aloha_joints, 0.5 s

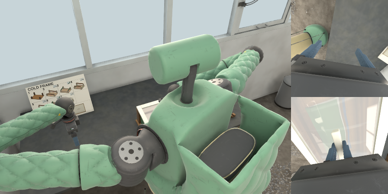R joints 67 81 -103 136 50 -67 -6, 469 -401 143, 16 -5 -99, 93 -33 17, 20. L joints 104 60 -115 132 -94 76 -35, 566 245 323, 0 0 -100, 96 -28 0, 109. Torso joints 855. Base. Camera -295 489 1235, 58 -51 -63, -67 -74 -3
[1.807, 1.040, -2.005, 2.303, -1.638, 1.321, -0.608, 0.99, 1.168, 1.419, -1.796, 2.368, 0.872, -1.169, -0.108, 0.18, 0.855, 0.000, 0.000, 0.000]

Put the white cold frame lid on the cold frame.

[1.808, 1.040, -2.005, 2.303, -1.638, 1.321, -0.608, 0.99, 1.169, 1.421, -1.793, 2.371, 0.877, -1.172, -0.109, 0.44, 0.855, 0.000, 0.000, 0.000]
